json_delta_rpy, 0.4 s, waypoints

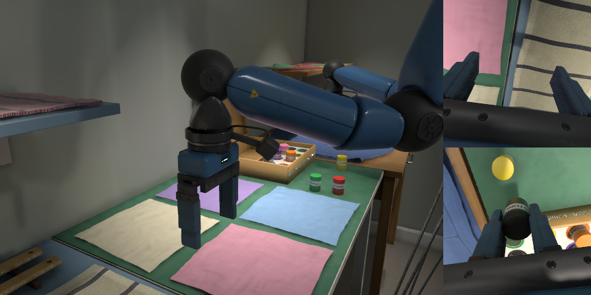R 443 -342 129, -1 0 -100, 0 100 0, 33. L 412 485 166, 0 0 -100, 0 100 0, 94. Base. Camera 146 886 426, 50 -82 -27, -85 -52 -1

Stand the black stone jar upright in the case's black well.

{"right": {"position": {"x": 141.9, "y": -24.7, "z": -9.7}, "rotation": {"roll": 0.0, "pitch": -0.3, "yaw": 0.0}, "grip": 0.32}, "left": {"position": {"x": 0.0, "y": 0.2, "z": -0.2}}, "base": {"forward": -0.1, "left": 0.0, "turn_left": 0.0}}
